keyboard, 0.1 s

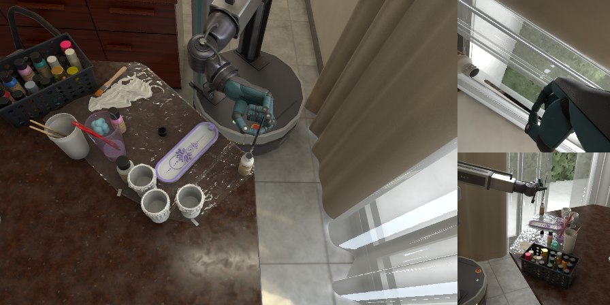R 118 588 343, 11 18 -98, 99 2 11, 0, tips 18 39 104, 20 53 103, 7 32 72, -8 28 67, -17 30 59. Camera 1587, 8 89 45, 100 -9 0

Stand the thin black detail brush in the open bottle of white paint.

> f4
